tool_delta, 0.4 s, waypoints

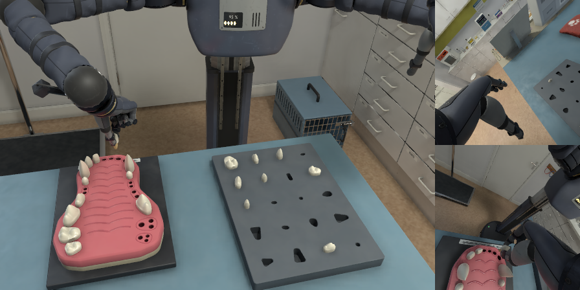R -223 561 718, 0 100 1, 16 0 99, 1, tips 15 36 125, 16 60 126, 7 44 67, -10 42 59, -21 40 54. L 382 358 621, 0 100 0, -8 0 100, 96, tips 15 12 123, 21 -106 124, 4 -106 125, -13 -107 122, -28 -104 102. Base. Camera 682, 1 63 78, 100 -2 0

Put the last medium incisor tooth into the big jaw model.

R499499511500500500499t501505499i501494498m500500501r500500500l500500500 L500500500 B500500500
